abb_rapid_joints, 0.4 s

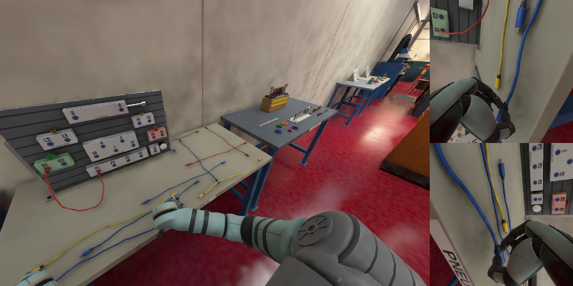R joints 28 19 -41 95 19 -114 68, 484 -187 23, 0 -57 -82, 100 1 0, 3, tips 15 27 90, 16 48 92, 5 38 53. L joints 20 30 -30 102 19 -104 58, 475 296 23, -2 58 -82, -100 -2 1, 3, tips 16 -28 90, 15 -48 91, 6 -38 53. Torso joints 292. Base. Head -38 31. Camera 105 -54 639, 64 -52 -57, -61 -79 5
T_ROB_R: MoveAbsJ [28.4,18.8,-40.6,95.3,18.6,-114.0,68.4], vmax, fine, tool0;
T_ROB_R: g_MoveTo 3.0;
T_ROB_R: Set_thumb [15.0,27.2,90.5];
T_ROB_R: Set_index [16.0,47.7,92.0];
T_ROB_R: Set_middle [5.4,38.0,53.3];
T_ROB_L: MoveAbsJ [19.9,29.7,-30.4,102.2,18.7,-104.1,58.1], vmax, fine, tool0;
T_ROB_L: g_MoveTo 2.8;
T_ROB_L: Set_thumb [15.6,-27.6,90.3];
T_ROB_L: Set_index [15.3,-48.3,91.3];
T_ROB_L: Set_middle [5.7,-37.8,53.4];
Set_torso [292.1];
Set_base [0.0,0.0,0.0];
Set_head [-37.6,31.0];

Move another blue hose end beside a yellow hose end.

T_ROB_R: MoveAbsJ [28.3,19.0,-42.3,92.3,16.8,-110.0,69.1], vmax, fine, tool0;
T_ROB_R: g_MoveTo 0.0;
T_ROB_R: Set_thumb [16.0,30.3,89.4];
T_ROB_R: Set_index [16.3,43.7,90.0];
T_ROB_R: Set_middle [5.4,38.1,53.2];
T_ROB_L: MoveAbsJ [19.7,29.9,-32.1,99.2,16.4,-100.0,58.8], vmax, fine, tool0;
T_ROB_L: g_MoveTo 0.0;
T_ROB_L: Set_thumb [15.7,-31.2,89.3];
T_ROB_L: Set_index [16.3,-44.3,89.3];
T_ROB_L: Set_middle [5.7,-37.9,53.6];
Set_base [0.0,0.2,0.0];
